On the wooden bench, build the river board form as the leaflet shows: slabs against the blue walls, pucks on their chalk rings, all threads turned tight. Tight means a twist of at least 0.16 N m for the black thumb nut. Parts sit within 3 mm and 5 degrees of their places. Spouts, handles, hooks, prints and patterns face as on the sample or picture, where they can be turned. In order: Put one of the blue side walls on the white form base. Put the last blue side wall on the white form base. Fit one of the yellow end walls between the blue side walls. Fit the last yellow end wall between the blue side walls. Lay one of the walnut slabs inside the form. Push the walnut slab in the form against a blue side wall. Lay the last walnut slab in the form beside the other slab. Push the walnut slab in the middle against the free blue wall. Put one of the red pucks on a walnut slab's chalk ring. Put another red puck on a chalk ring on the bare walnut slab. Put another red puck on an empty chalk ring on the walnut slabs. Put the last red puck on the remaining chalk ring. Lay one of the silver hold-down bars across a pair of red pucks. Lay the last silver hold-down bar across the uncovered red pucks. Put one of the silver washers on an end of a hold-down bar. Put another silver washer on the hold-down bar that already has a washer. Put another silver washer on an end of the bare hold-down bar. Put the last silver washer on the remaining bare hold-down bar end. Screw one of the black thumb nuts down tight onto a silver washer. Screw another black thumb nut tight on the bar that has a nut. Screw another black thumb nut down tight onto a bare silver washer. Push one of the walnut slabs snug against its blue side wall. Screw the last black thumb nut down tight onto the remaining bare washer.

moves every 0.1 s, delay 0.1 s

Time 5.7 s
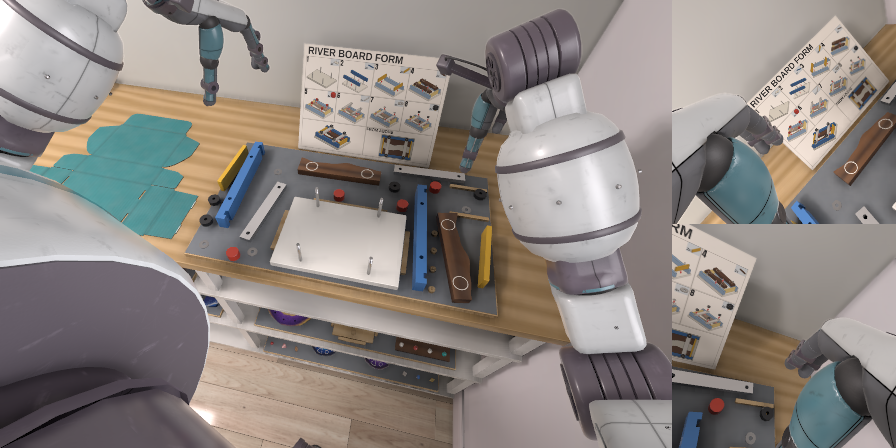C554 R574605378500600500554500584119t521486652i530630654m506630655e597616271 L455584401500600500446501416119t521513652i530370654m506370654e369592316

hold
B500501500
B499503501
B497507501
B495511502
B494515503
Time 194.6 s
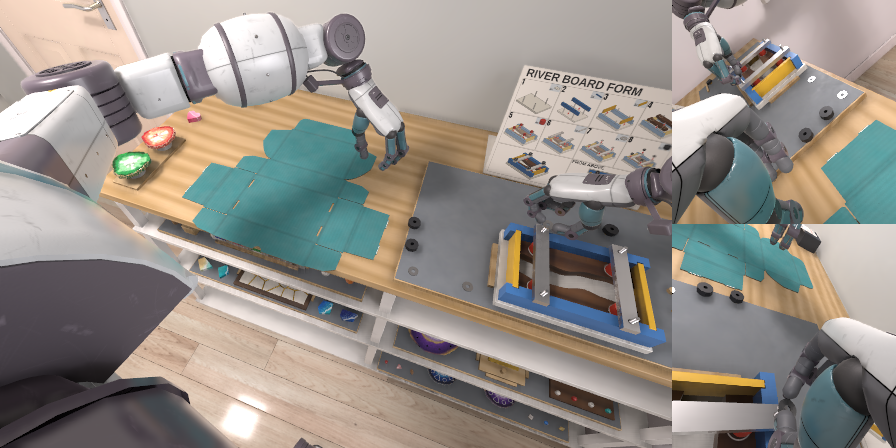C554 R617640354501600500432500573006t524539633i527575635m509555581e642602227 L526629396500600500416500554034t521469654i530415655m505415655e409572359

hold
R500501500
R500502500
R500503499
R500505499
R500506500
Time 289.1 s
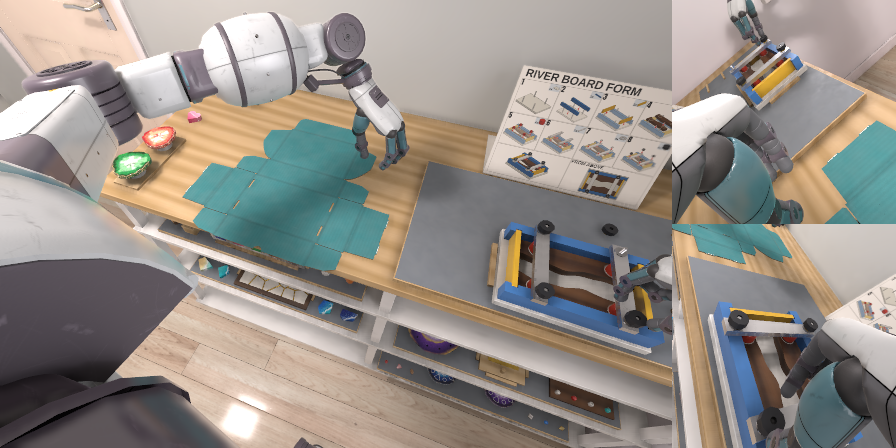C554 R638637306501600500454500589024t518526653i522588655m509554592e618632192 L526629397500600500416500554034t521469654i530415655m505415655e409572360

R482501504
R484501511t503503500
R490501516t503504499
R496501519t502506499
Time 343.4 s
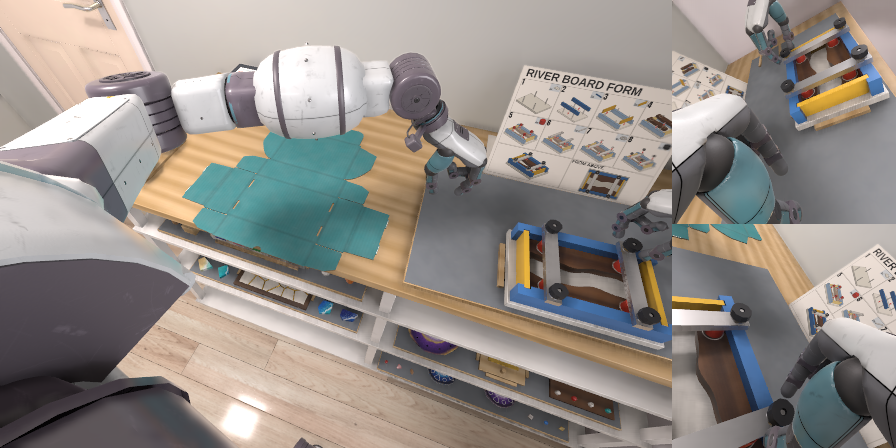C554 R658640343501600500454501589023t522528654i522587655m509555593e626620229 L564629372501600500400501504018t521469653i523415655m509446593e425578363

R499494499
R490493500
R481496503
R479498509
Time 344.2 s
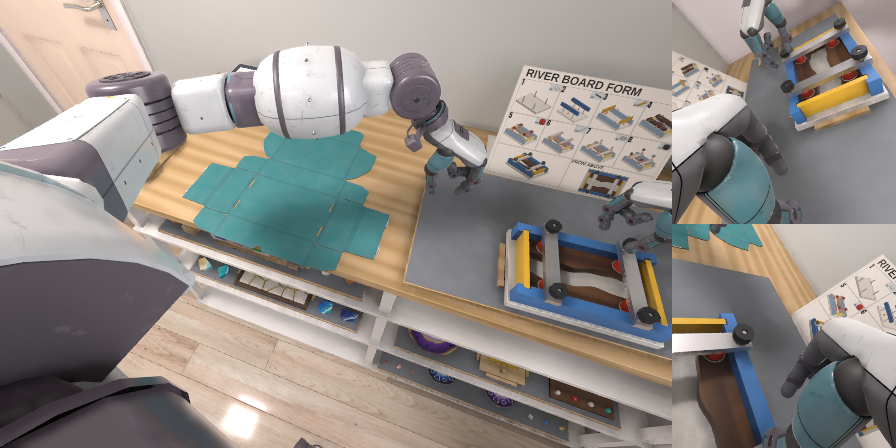C554 R650637348501600499454501589024t523527654i522587655m509555593e624621232 L564629372501600500400501504018t521469653i523415655m509446593e425578363

R511501516t495503499
R518500511t494501499
R520501504t495499500
R523502497
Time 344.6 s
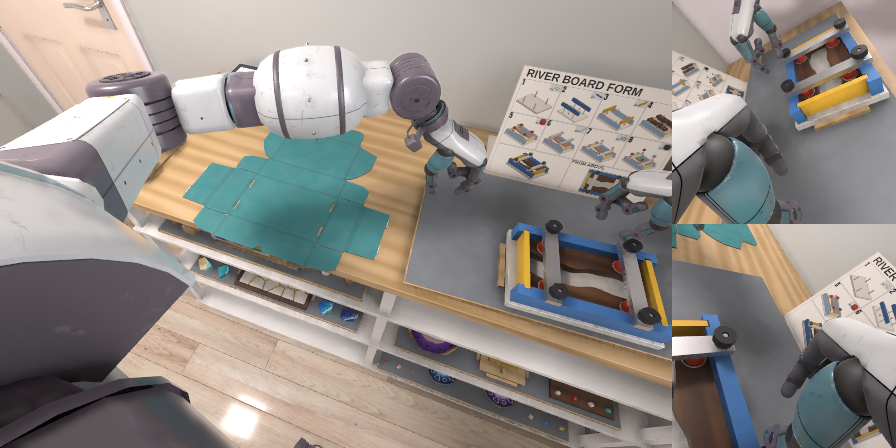C554 R653637354500600499454501589019t522532653i522587655m509555593e624618238 L564629372501600500400501504018t521469653i523415655m509446593e425578363

R523502492t498496501
R516501484501500500500t500496501
R506500478t502498500
R495501475
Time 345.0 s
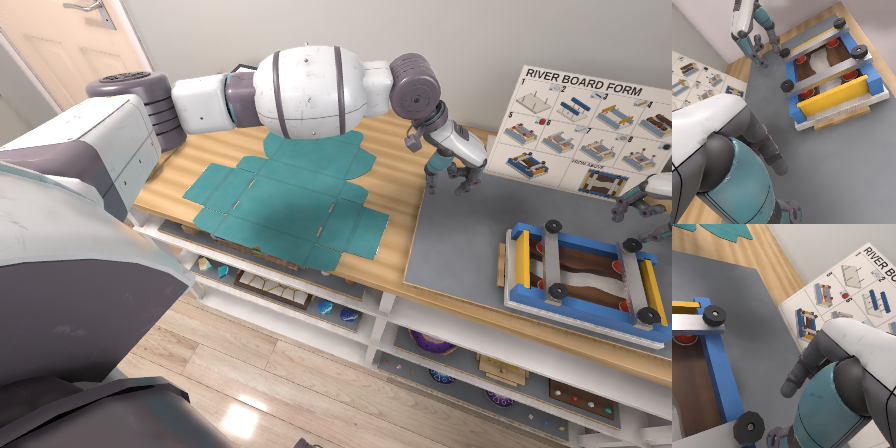C554 R661638351500600500454500589022t519529653i522587655m509555593e627615237 L564629372501600500400501504018t521469653i523415655m509446593e425578363

R488501478t502500500
R490503488
R496507497
R500506502
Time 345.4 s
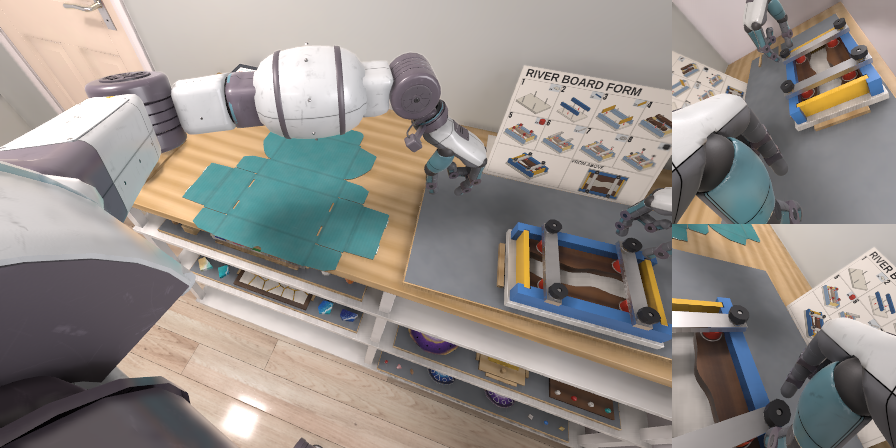C554 R658638343501600500454500589023t521528653i522587655m509555593e626620228 L564629372501600500400501504018t521469653i523415655m509446593e425578363

hold
hold
hold
hold
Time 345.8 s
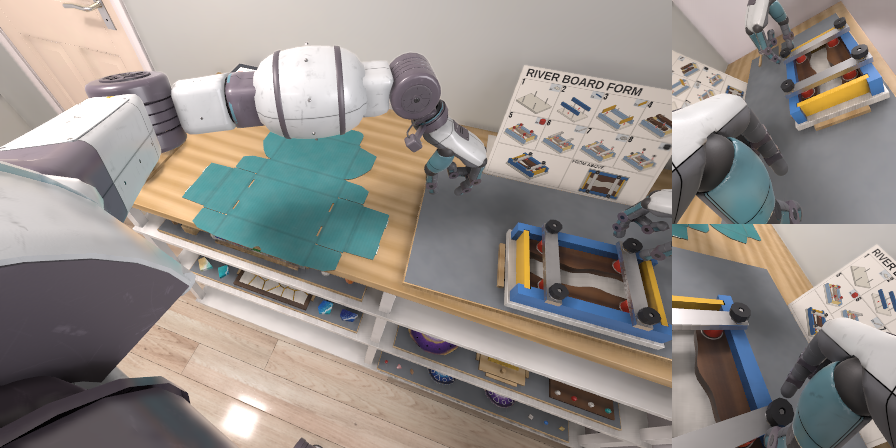C554 R658640343500600500454500589022t521529653i522587655m509555593e626620228 L564629372501600500400501504018t521469653i523415655m509446593e425578363

hold
R500501500t500502500i500498500
R500502501500501500500t500505500i501495500
hold
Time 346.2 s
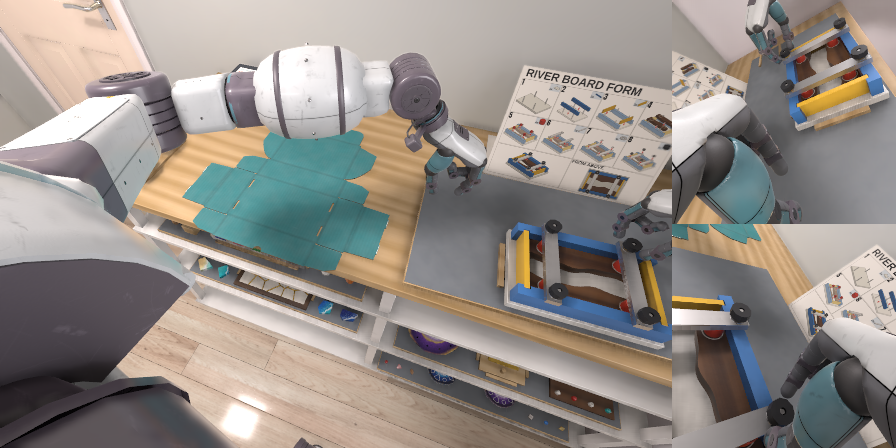C554 R658640343500600500454500589021t522530653i522587655m509555593e626620228 L564629372501600500400501504018t521469653i523415655m509446593e425578363

R499500500500501500500t500504500i501495500
R500499500500501500500t500499500i500496500
R500500500500502500500i500496500
R500500501500504500500i500496500e496504500
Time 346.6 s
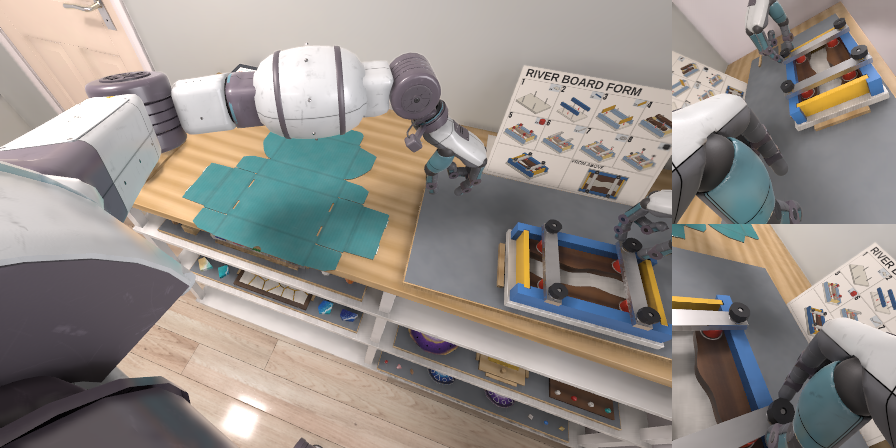C554 R658640344500600500456500590016t521531653i523581655m509555593e626620228 L564629372501600500400501504018t521469653i523415655m509446593e425578363

R500500500500506500500t500501500i500499500e495506499
R500500500500508500500t501515497i502488497m500500498
R501500499500511500500t503529492i504476491m500499496
R500500500500515500500t505538486i506466485
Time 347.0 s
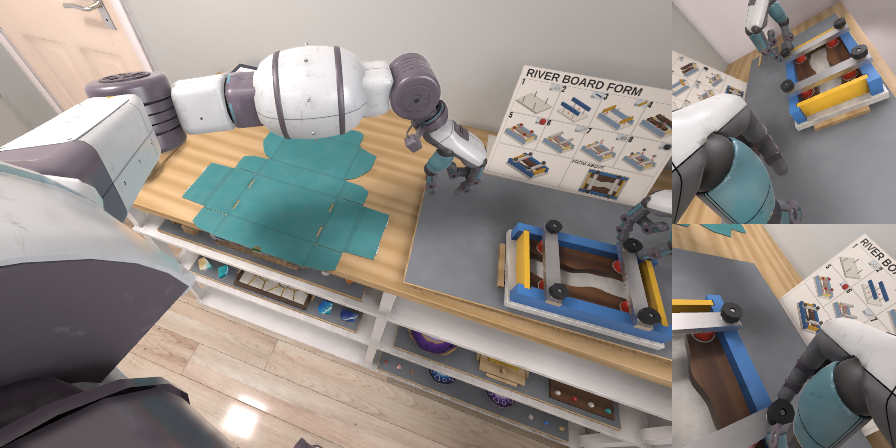C554 R658640343500600500464500593014t520532653i524578655m509555592e624622227 L564629372501600500400501504018t521469653i523415655m509446593e425578363

R500500500500518499500t505536487m500500496
R500499500500520499500t506534488i505468486m500500496
R499499500500520499500t507534488i504467486m500500496
R499499500500520500500t509536487i503466485m500500496
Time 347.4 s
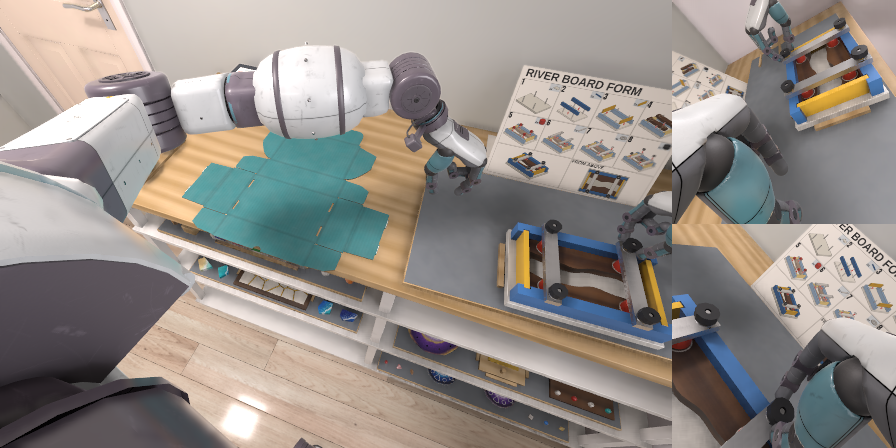C554 R658640343501600500489500599011t517535652i528577655m509554586e621626224 L564629372501600500400501504018t521469653i523415655m509446593e425578363

R500499500500520500500t511536487m500500496
R502499500500520500500t513536487m500500496
R502499500500520499500
R501499500500520499500t512537486i506468486m500501497
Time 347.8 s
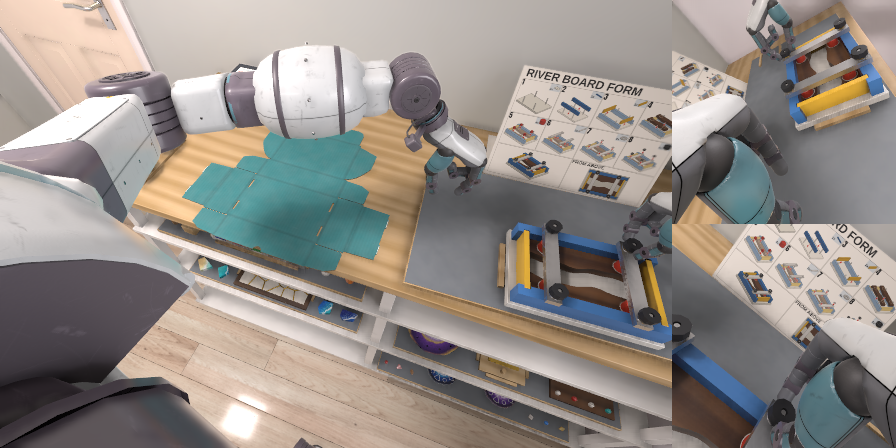C554 R658640343500600500517500599011t517534653i524576654m509554581e617630223 L564629372501600500400501504018t521469653i523415655m509446593e425578363

R500500500500520499500e484509505
R501499500500520499500
R500499500500520499500
R501500500500520499500
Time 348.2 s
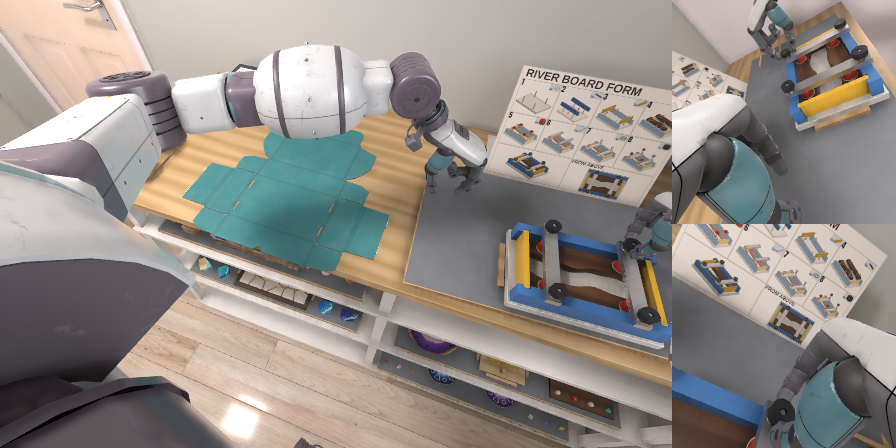C554 R659640343500600500543500590011t517534653i525576654m509555579e611634225 L564629372501600500400501504018t521469653i523415655m509446593e425578363

R500500500499520500500
R501499500499520500500t513537486m500501499
R501499500499519499500
R500499500500515499500
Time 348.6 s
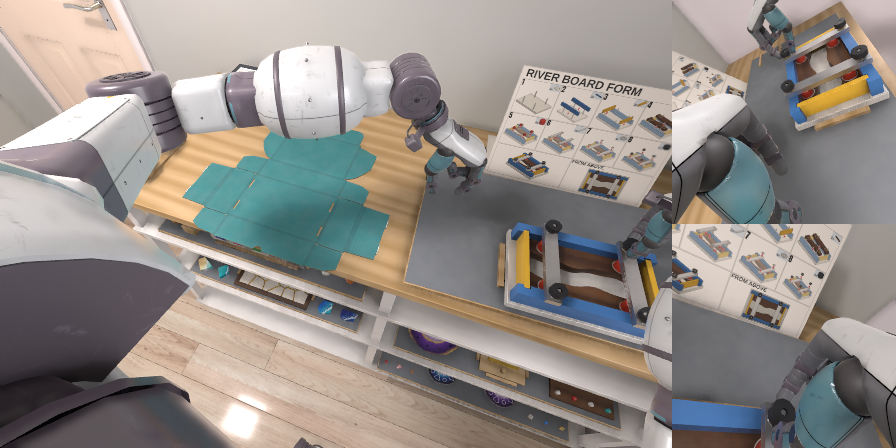C554 R659640343500600500566500575011t516534653i525576654m509556579e605636228 L564629372501600500400501504018t521469653i523415655m509446593e425578363

R500499500500510499500t515537486
R500499500500508500500
R500499500499507500500
R500499500499507500500t517537486
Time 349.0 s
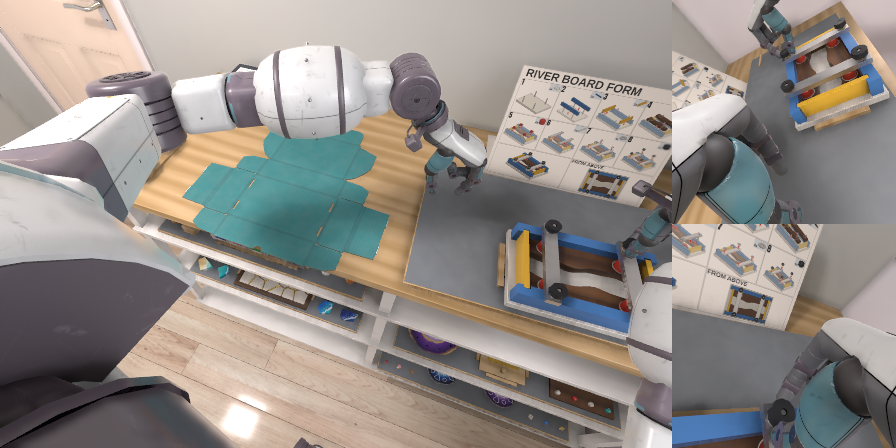C554 R659640343500600500576500565011t516535652i525575654m509556578e602637231 L564629372501600500400501504018t521469653i523415655m509446593e425578363

R500499500499507499500
R500500500500499500500
hold
Rt518538486
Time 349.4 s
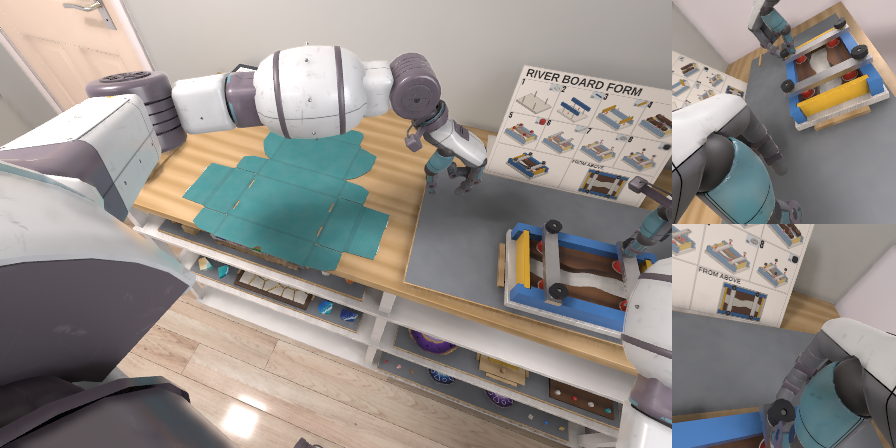C554 R659640343501600500578500563011t517534653i525575654m509556578e601637232 L564629372501600500400501504018t521469653i523415655m509446593e425578363

hold
hold
R499500501500500500500t512527492i502478492
Rt504508498i501493498
R500500500500499500500t500499500i501500500
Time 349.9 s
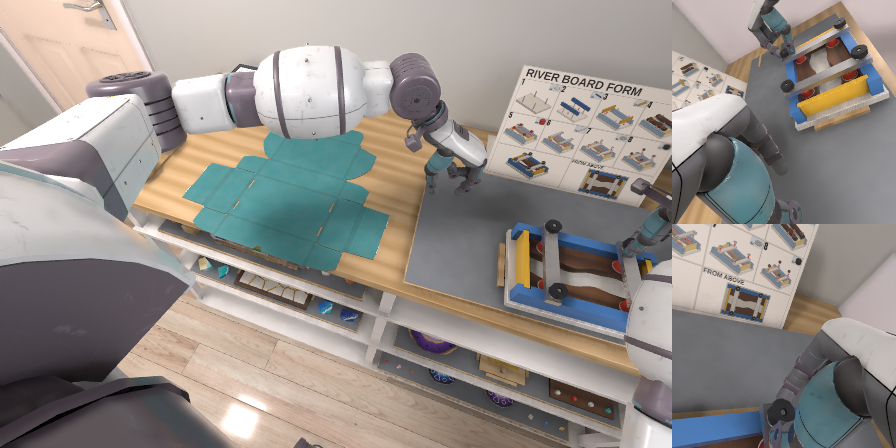C554 R659640343500600500577500564012t518534653i524576654m509556578e601637232 L564629372501600500400501504018t521469653i523415655m509446593e425578363

Ri501500500
Rt501500500i500501500
R500499500500499500500t501500500
R500494500t501497500i499503500
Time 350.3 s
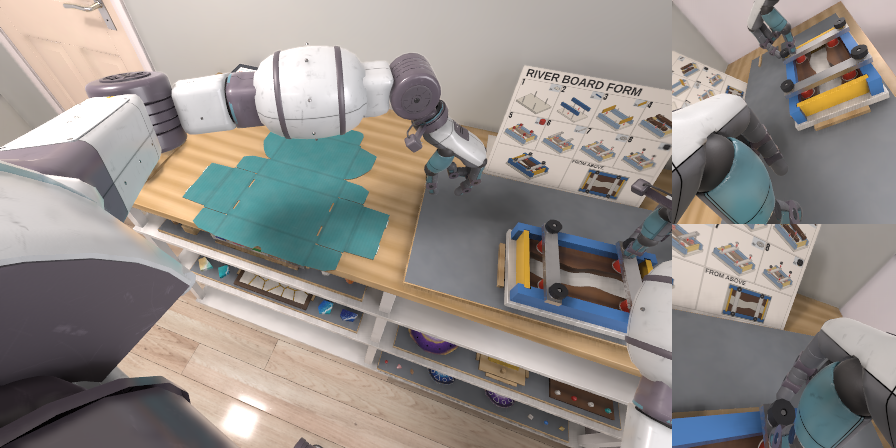C554 R659640343500600500576500565015t517532653i525578655m509556578e602637231 L564629372501600500400501504018t521469653i523415655m509446593e425578363

R500486500t503494500i498508500m500499505
R500475498t504495500i498510500m500499507
R502468495t503498500i498507500m500500507
R506465484500501500500m500500507
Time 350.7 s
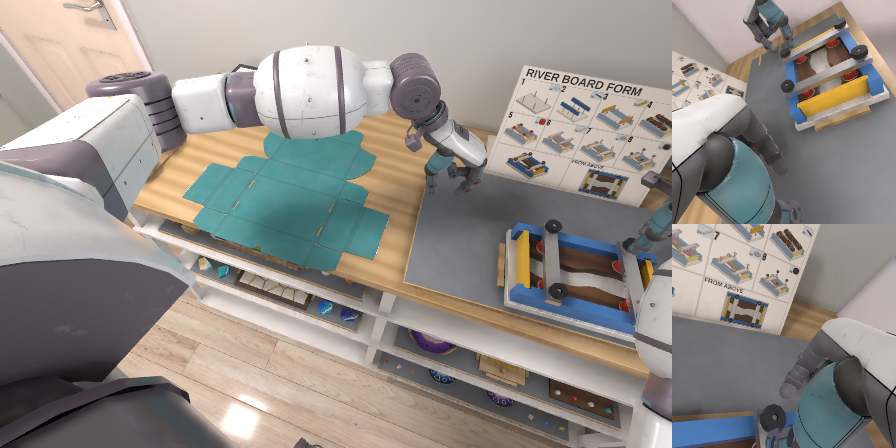C554 R659633343501600500576500565024t520527653i523587655m509555584e603636233 L564629372501600500400501504018t521469653i523415655m509446593e425578363

R511466473m500500507
R515472460m500499506
R517477454500501501500t501501500
R517483455
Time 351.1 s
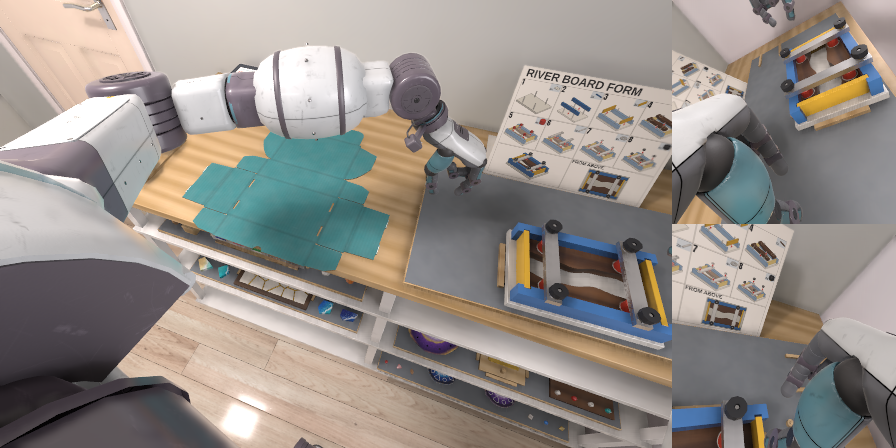C554 R663621331501600500576499565024t521527653i522588655m509555592e608634230 L564629372501600500400501504018t521469653i523415655m509446593e425578363

R514488461499501500500
R510494472499501500500
R507498481
R504499491
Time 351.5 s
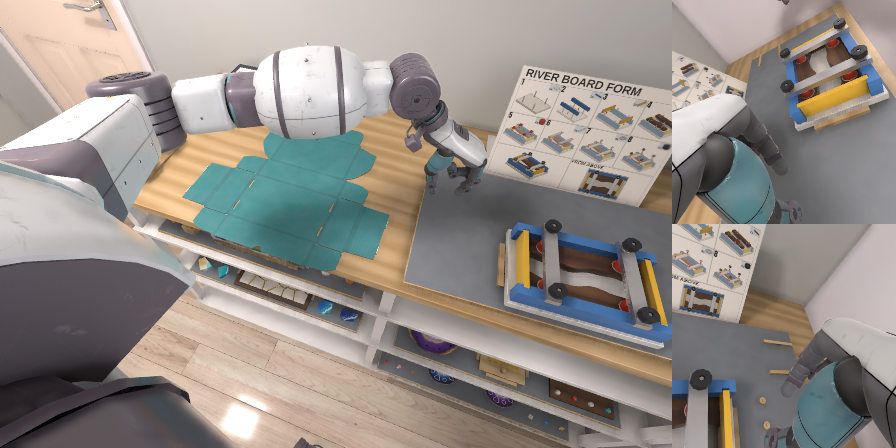C554 R668616317501600500577499563023t521528653i522588655m509554592e611634221 L564629372501600500400501504018t521469653i523415655m509446593e425578363

hold
hold
hold
hold
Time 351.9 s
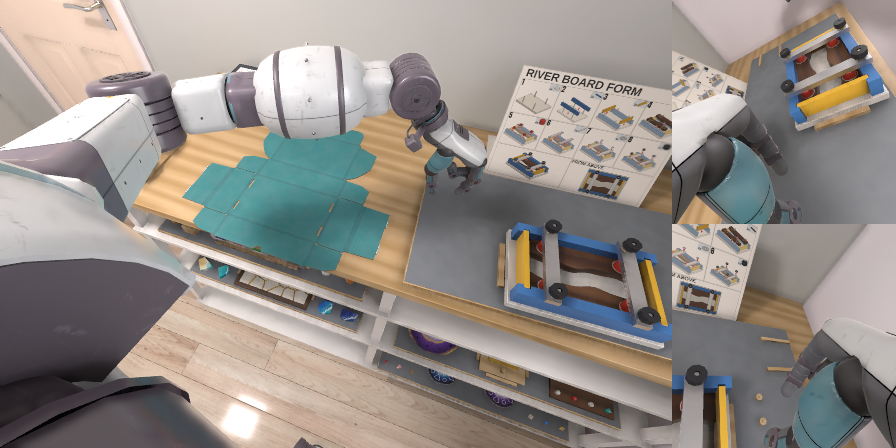C554 R669616315501600500577500563023t521528653i522588655m509554592e612634219 L564629372501600500400501504018t521469653i523415655m509446593e425578363

hold
hold
hold
hold
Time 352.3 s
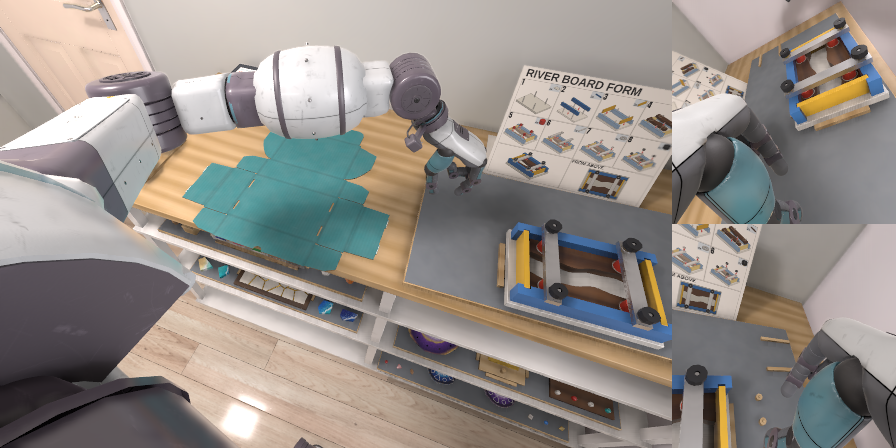C554 R669616315501600500577500563023t521528653i522588655m509554592e612634219 L564629372501600500400501504018t521469653i523415655m509446593e425578363

hold
hold
hold
hold
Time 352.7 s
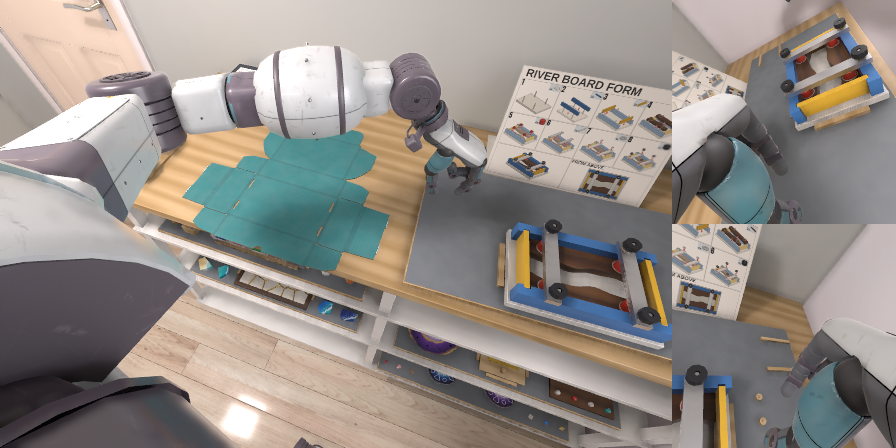C554 R669616315501600500577500563023t521528653i522588655m509554592e612634219 L564629372501600500400501504018t521469653i523415655m509446593e425578363

done
